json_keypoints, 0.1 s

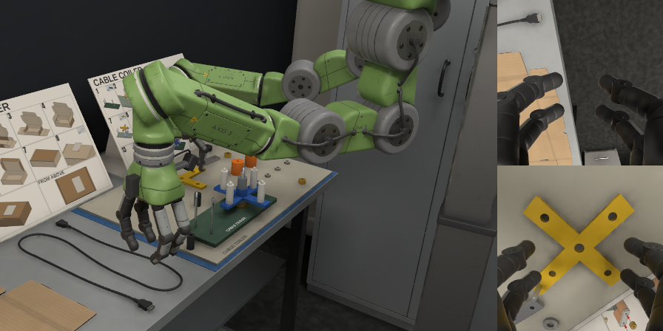R 631 -53 56, 0 0 -100, 79 61 0, 88, tips 18 -52 147, 18 52 147, -18 52 146, -18 -51 147. L 336 566 226, 1 0 -100, -96 29 -1, 35, tips 18 25 147, 18 -25 147, -18 -25 147, -18 25 147. Base. Camera -95 1259 737, 34 -85 -41, -91 -40 7
{"right": {"points": [630.7, -52.3, 176.2, 587.6, -85.7, 56.4, 673.5, -20.1, 56.0], "thumb": [18.1, -52.3, 146.6], "index": [18.4, 51.7, 146.7], "middle": [-18.4, 51.7, 146.4], "ring": [-18.4, -51.5, 146.6]}, "left": {"points": [335.2, 565.8, 345.7, 310.0, 573.6, 225.5, 362.4, 558.0, 226.0], "thumb": [18.2, 25.5, 146.7], "index": [18.4, -25.3, 146.7], "middle": [-18.4, -24.8, 146.6], "ring": [-18.4, 24.9, 146.5]}, "base": [0.0, 0.0, 0.000]}

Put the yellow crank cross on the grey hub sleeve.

{"right": {"points": [630.2, -52.4, 153.6, 587.0, -85.8, 33.8, 673.2, -19.9, 33.5], "thumb": [18.1, -51.8, 146.6], "index": [18.4, 51.7, 146.5], "middle": [-18.4, 51.9, 146.1], "ring": [-18.4, -51.8, 146.6]}, "left": {"points": [335.3, 565.5, 345.6, 309.7, 573.3, 225.4, 362.6, 557.6, 225.8], "thumb": [18.1, 25.3, 146.6], "index": [18.4, -25.5, 146.5], "middle": [-18.4, -24.2, 146.5], "ring": [-18.4, 24.4, 146.7]}, "base": [-0.1, 0.0, 0.000]}
